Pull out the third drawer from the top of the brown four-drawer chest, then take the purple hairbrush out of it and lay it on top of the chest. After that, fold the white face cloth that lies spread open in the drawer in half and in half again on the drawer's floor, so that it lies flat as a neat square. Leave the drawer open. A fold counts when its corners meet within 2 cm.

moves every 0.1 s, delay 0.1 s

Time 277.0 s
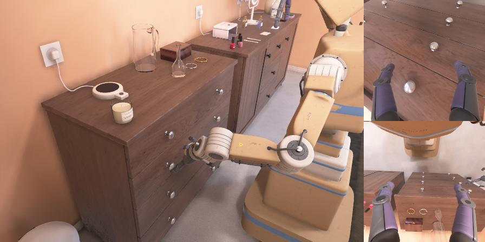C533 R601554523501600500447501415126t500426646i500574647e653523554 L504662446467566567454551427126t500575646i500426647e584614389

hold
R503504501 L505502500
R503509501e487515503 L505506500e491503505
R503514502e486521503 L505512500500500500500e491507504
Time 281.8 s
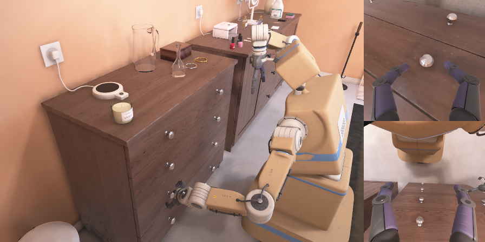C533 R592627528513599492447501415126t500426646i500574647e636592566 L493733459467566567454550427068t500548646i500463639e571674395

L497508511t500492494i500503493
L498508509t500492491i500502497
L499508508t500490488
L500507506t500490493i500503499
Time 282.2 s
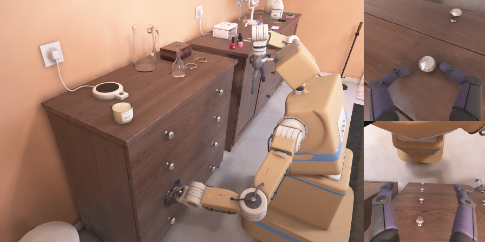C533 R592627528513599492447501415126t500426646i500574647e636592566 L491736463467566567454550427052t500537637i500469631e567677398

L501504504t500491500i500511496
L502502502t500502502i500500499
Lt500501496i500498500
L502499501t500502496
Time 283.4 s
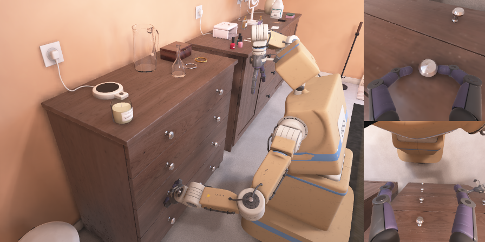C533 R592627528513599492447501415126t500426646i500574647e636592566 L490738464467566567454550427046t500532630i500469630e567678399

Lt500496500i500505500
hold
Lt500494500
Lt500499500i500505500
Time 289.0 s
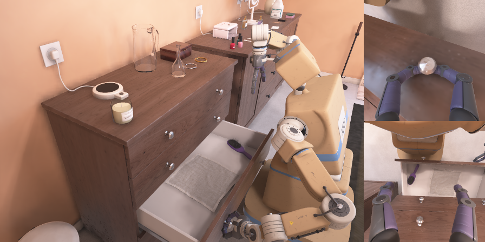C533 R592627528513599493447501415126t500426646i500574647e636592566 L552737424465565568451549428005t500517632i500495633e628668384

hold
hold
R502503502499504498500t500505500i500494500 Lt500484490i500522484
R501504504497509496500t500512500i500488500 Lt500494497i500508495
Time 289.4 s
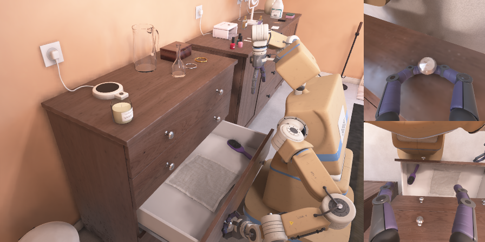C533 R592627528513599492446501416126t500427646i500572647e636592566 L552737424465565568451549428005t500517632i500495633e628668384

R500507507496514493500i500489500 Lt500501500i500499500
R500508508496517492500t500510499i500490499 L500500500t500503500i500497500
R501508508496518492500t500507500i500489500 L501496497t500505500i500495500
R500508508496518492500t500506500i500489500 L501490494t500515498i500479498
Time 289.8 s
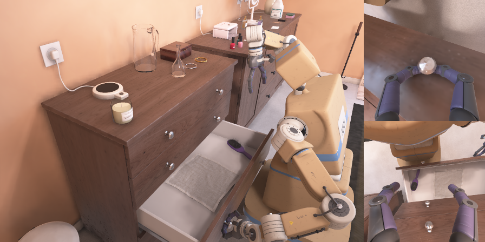C533 R592629531521596483429504430101t500441646i500558647e634594572 L552736424465565568451549428011t500520633i500492633e628668384

R500507508496518491500t500505500i500488500 L501480489500500501500t500523502i500473496
R500508507496518490500t500506500i500489498 L501469487t500523503i500471494e498490496
R501508507497518490500t500507500i500489494 L503457493498502504500t500505500i500488498e505493500
R500508507498518491500t500508500i500488488 L505449502496504507500t500492496i500499501e509500503
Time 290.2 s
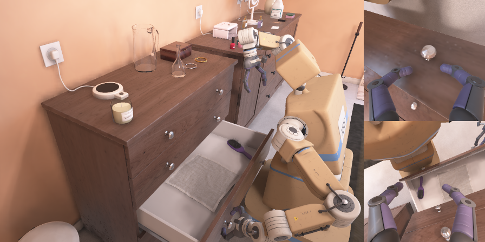C533 R591631533529592472414512450079t500448646i500543645e633595578 L552724420464565567450547428062t500543635i500464629e632663384

R500509507498518491500t500508499i500487486 L503446510495506509500e506498501
R500509506498518490500t500508496i500489490e492512513 L498447515495506511500i500504501
R501509506499517489500t500508492i500496494 L490462521494507513500t500498499
R501507505499517490500t500509490i500497498 L483477525493509515500
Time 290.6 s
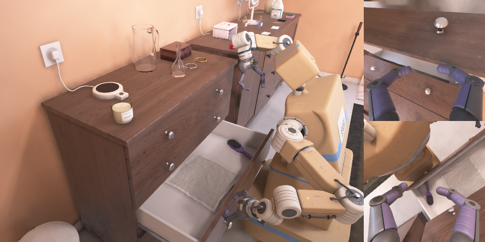C533 R590634536534587463407525473055t500459642i500530631e633596583 L551704426460566564438532428047t500532630i500468631e636661385

R500510506500517490500t500512488i500497499 L475492530492510515500
R501509506500518489500t500510491 L471497533491510516500
R502509505500518489500t500507497 L470502534491509516500
R502509504500517489500t500501503i500490496 L470505535492508515500
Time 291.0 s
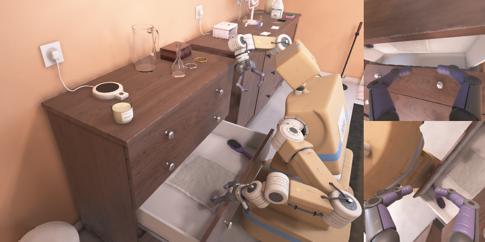C533 R590638538537581454408539496040t500471631i500527631e633598589 L539703438455565561424509435047t500532630i500469631e625665382

R502509504501516489500t500496502i500499500 L469509536496505509500
R502509504502516488500t500499498i500501501 L467513539498502504500
R502509503502517488500t500501496i500505502 L471515536
R503509502502517488500t500503497 L477514530
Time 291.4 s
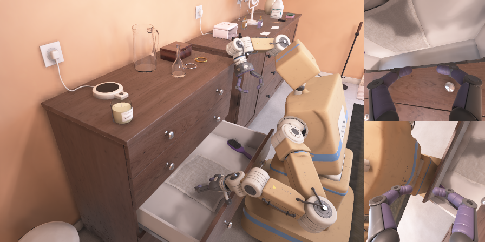C533 R590641539538576447418554518039t500470631i500526630e633600593 L525708453453564561421500439047t500532630i500469631e606668381

R503510502503516489500t500503499 L485510520
R504510501504516489500 L491507511
R504509501505516489500t500501500 L496503505
R505510500505517488500
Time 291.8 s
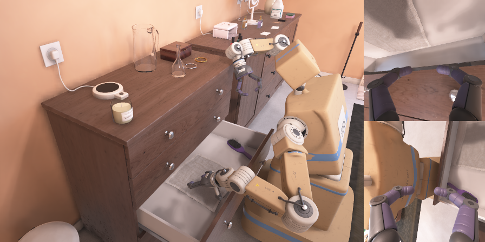C533 R590645539538573443434565539038t500473630i500527631e634600597 L520711459453564560421499439047t500532630i500469631e598668382

R505510500506516489500
R506511499506516490500
R506512498507516490500
R506512498508516490500
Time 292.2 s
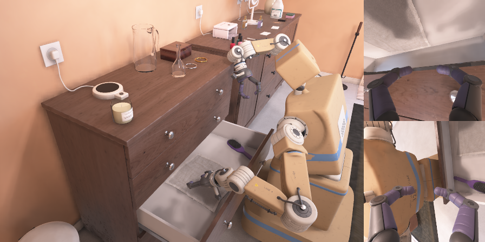C533 R592649539536572441456569558038t500473630i500527631e636600599 L520711459453564560421499439047t500532630i500469631e598668382

R506513499509516492500
R507514499510517492500
R507516500511516493500
R506518500511516494500
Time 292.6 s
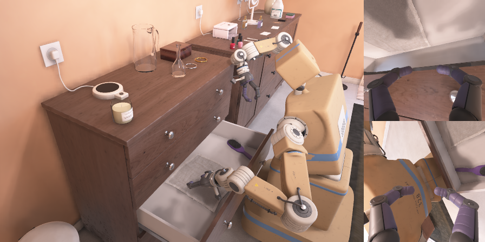C533 R593655539531577444479563575038t500473630i500527631e639598599 L520711459453564560421500439047t500532630i500469631e598668382

R504520501512516495500
R503521503512517495500
R502523505511517496500
R500526507510517496500
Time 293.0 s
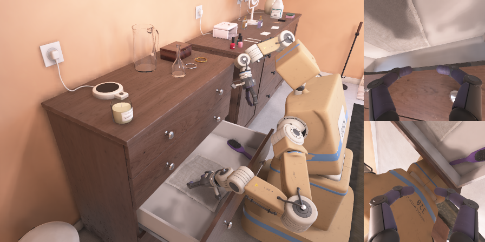C533 R594664540524583450502551586038t500473630i500527631e641595598 L520711459453564560421500439047t500532630i500469631e598668382

R498528508510517497500
R497530509509518496500
R497532510508519496500
R496535511507519495500e482521508
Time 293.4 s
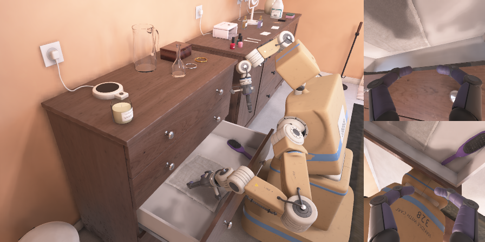C533 R592676544517588456527539588038t500473630i500527631e639597598 L520711459453564560421500439047t500532630i500469631e598668382

R496537511506519495500e479527511
R497538511505519494500
R499539511504519494500
R500540510504518493500
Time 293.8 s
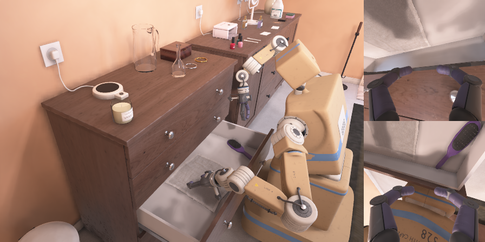C533 R590691548513590459553529580038t500473630i500527631e633606603 L520711459453564560421500439047t500532630i500469631e598668382

R501535508503516494500
R502527506503512495500
R503516504502507497500
hold
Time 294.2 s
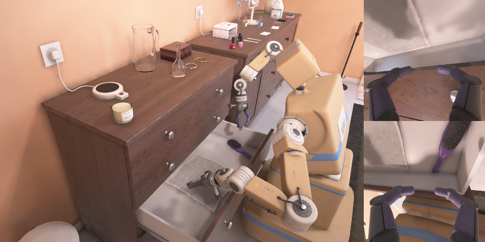C533 R590703551513591460568521570038t500473630i500527631e630612605 L520711459453564560421500439047t500532630i500469631e598668382

hold
R502500499
hold
hold
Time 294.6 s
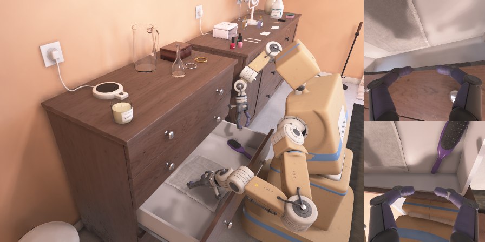C533 R590703551513591460568521570038t500473630i500527631e630612605 L520711459453564560421500439047t500532630i500469631e598668382

L501499501
R502500499
L501499501
hold
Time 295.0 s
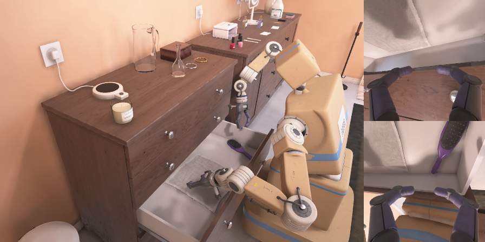C533 R590703551513591460568521570038t500473630i500527631e630612605 L520711460453564560421500439047t500532630i500469631e598668382

hold
R503505500500501500500
R504511501500503499500
R506521503501506497500
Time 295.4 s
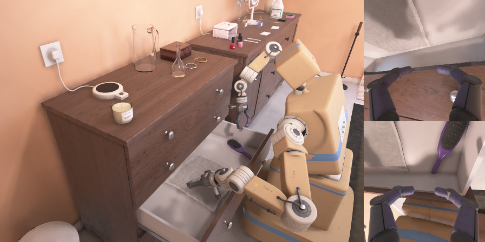C533 R591705551513591460570521569038t500473630i500527631e629613606 L520711460453564560421500439047t500532630i500469631e598668382

R508530504502509495500
R510539505503511493500
R511545505504513492500
R512548506505514492500
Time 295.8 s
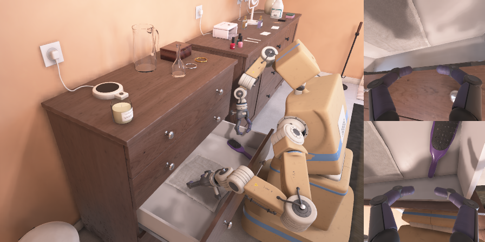C533 R594720553515591461580511558038t500473630i500527631e625623607 L520711460453564560421500439047t500532630i500469631e598668382

R512548505504513493500
R510543504503511494500
R508538501503508496500
R506534499502504498500
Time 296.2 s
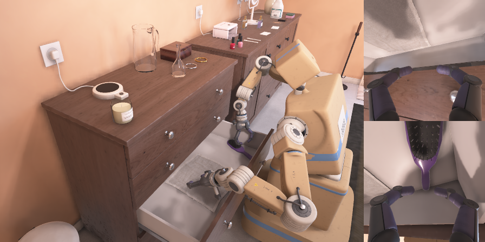C533 R597738555518591463589501545038t500473630i500527631e621636607 L520711460453564560421499439047t500532630i500469631e598668382

R505531496e494533496
R504527496e495533497
R503522495e497530497
R503516496e498523496
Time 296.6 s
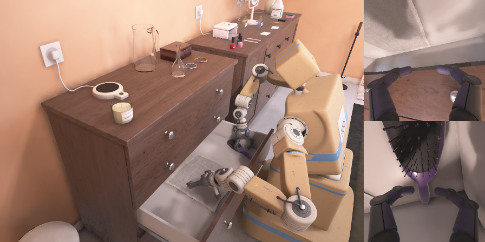C533 R599749553518591464590500544038t500473630i500527631e620647607 L520711460453565560421499439047t500532630i500469631e598668382

R503511496
R502506498
hold
hold
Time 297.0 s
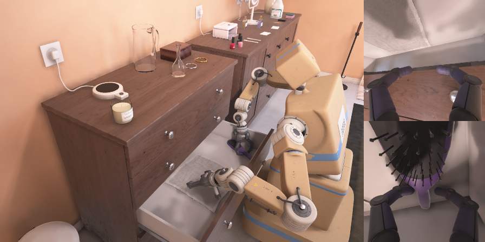C533 R599752552518591464590500544038t500473630i500527630e620650606 L520711460453564560421500439047t500532630i500469631e598668382

hold
R502501500t500505500i500495500
hold
hold
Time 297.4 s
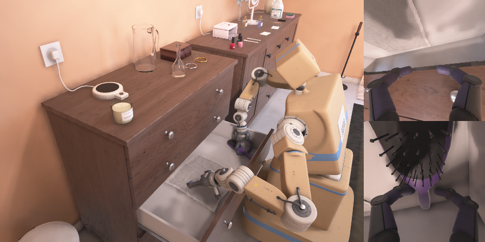C533 R599752552518591464590500544032t500476630i500525630e620650606 L520711460453564560421500439047t500532630i500469631e598668382

Rt500502500i500495500
R501501500t500502500i500496500
Ri500496500
Rt500503500i500496500
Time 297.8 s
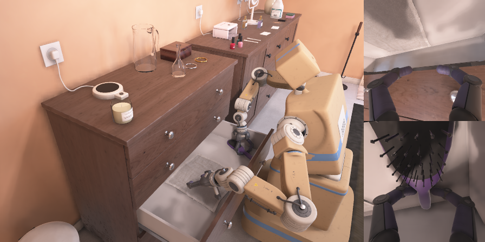C533 R599752552518591464590500544025t500479630i500520630e620650606 L520711460453564560421500439047t500532630i500469631e598668382

Ri500496501
Rt500503501i500496501
R502500499t500501499i500497498
R502496499t500507496i500488493
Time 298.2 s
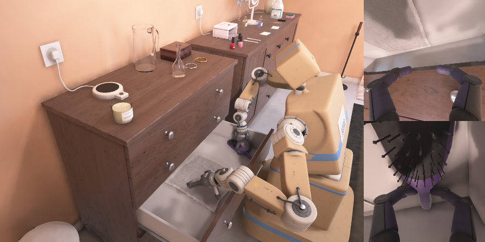C533 R599752553518591464590500544021t500480630i500517631e620650606 L520711460453564560421500439047t500532630i500469631e598668382

R501491499500501500500t500512493i500480488
R496483500500503501500t500510495i500485492
R490478499500506501500t500507498i500489496
R478472498499511502500t500506498i500491496
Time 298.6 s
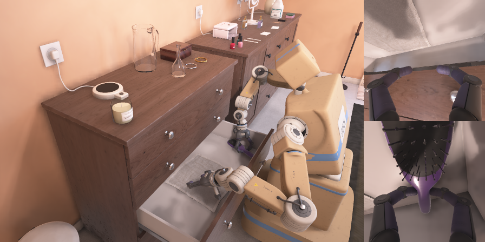C533 R597746552515592463591501540018t500481629i500516629e620646607 L520711460453564560421500439047t500532630i500469631e598668382

R470468497499516502500t500507497i500489495
R468460497499518503500t500508496i500486493
R473452497499518503500t500510495i500484492
R485446498499515502500t500511494i500482490
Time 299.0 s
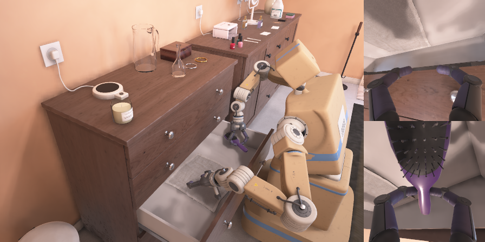C533 R584730551503591460598505518018t500481629i500516630e622638609 L520711460453564560421500439047t500532630i500469631e598668382

R496443499500512502500t500513493i500481488e511469506
R502441500500510502500t500514492i500479487
R503441500500509501500
R504442500500508501500t500515492i500477486
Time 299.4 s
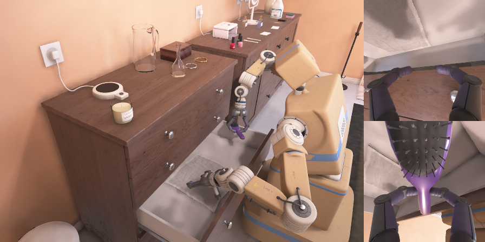C533 R582709551495591459600507504017t500482629i500515630e627627612 L520711460453564560421500439047t500532630i500469631e598668382

R504442499500508501500
R504442499499509501500
R503442499499509501500
R503450499500507500500e511477493
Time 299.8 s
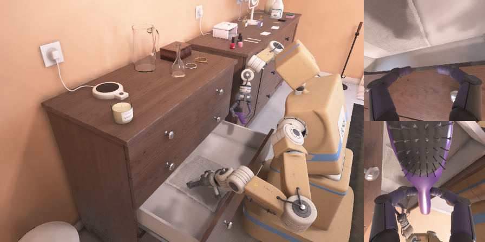C533 R583682551487591460599509490017t500482629i500516630e637612614 L520711460453564560421500439047t500532630i500469631e598668382

R503457499500506500500
R503471499500504500500
R502482500500503500500
R502492500
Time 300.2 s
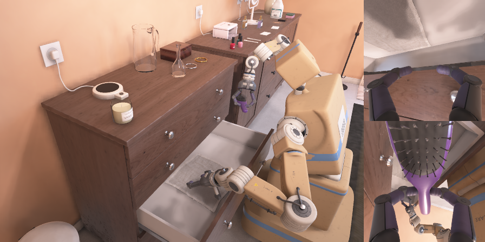C533 R584669551484591461598510483017t500482629i500516630e642604612 L520711460453564560421500439047t500532630i500469631e598668382

hold
hold
hold
hold
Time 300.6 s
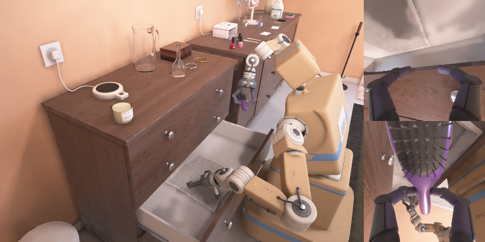C533 R584668551484591462598510483017t500482629i500516630e642604611 L520711460453564560421500439047t500532630i500469631e598668382

hold
R502501500
hold
hold
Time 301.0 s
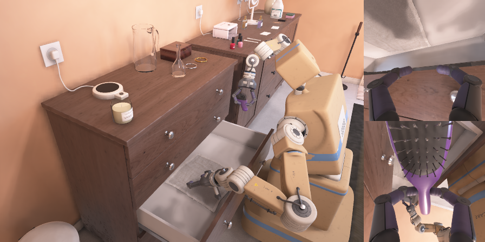C533 R584668551484591462598510483017t500482629i500516630e642604612 L520711460453564560421500439047t500532630i500469631e598668382

hold
R502499499500500501500 L501498500
R502495499e494502499 L501494500e489498502
R502490499e493499498 L501488500501500501500e489496503
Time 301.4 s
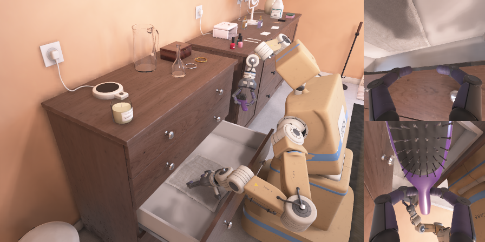C533 R584668551484591461598510483017t500482629i500516630e642604612 L520711460453565560421500439047t500532630i500469631e598668382

R502484499e493494497 L501482500e489490503
R502481500501500500500e493490496 L502479500e488485502
R502475499e495485495 L502474500e487481502
R502472499e496483494 L502471500e486478502
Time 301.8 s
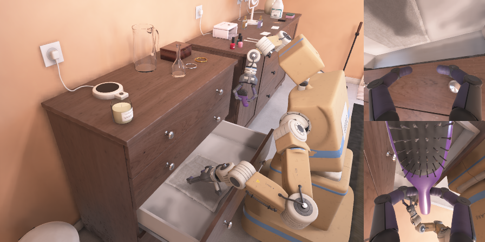C533 R584659551483591462598511483017t500482629i500516630e642597611 L520701460452563561421499438047t500532630i500469631e598664383

R503474499500500500500e496483494 L501472500500500500500e486477501
R502475500e497483494 L501473500e486476501
R502480500e496485495 L502478500e487477501
R502478500e496484494 L502476500e487476501
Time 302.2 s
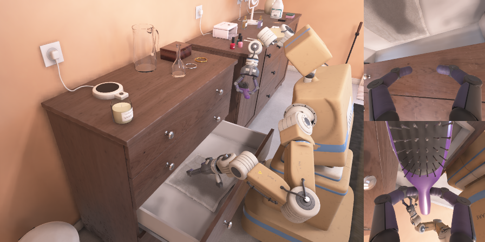C533 R584648551483591462598511483017t500482629i500516630e643589609 L520691460452563561421499438047t500532630i500469631e597657383

R503478499e496484494 L502477500e487476501
R502480499e496485494 L502479500e488476501
R502479499e496484494 L502478500e488476501
R503479499e496484494 L502477500e488475501
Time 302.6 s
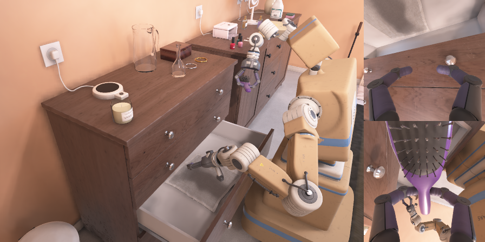C533 R584639551483591462598511483017t500482629i500516630e644581607 L520682460452563561421499438047t500532630i500469631e597649382

R503478499e496483493 L502477500e487475501
R502480500e495484493 L502479500e487476502
R502480500e495484493 L502478500e488475502
R503479499e495483493 L502477499e488474502
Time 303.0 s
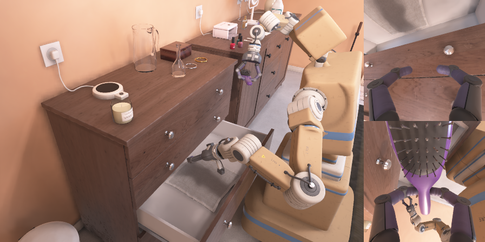C533 R584630551483591462598511483017t500482629i500516630e645572606 L520673460452563561421499438047t500532630i500469631e596641382

R503479499e496482493 L502477499e488473501
R503480499e495483493 L503478500e488474502
R503480500e494484493 L503478500e487474502
R502479499e495483492 L502477500e487473502
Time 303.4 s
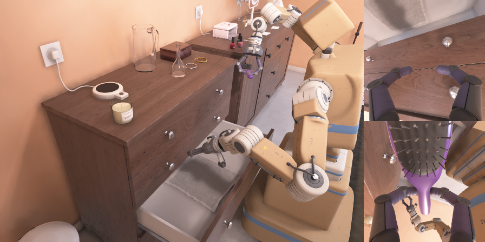C533 R584622551483591462598511483017t500482629i500516630e645564605 L520664460452564560421499438047t500532630i500469631e596633382

R503480499e494484492 L502478500e487474502
R503481499e494484492 L503478500e487475503
R503480499e494484492 L503478500e487474503
R503483499500500499500e493486493 L503482500e488476503
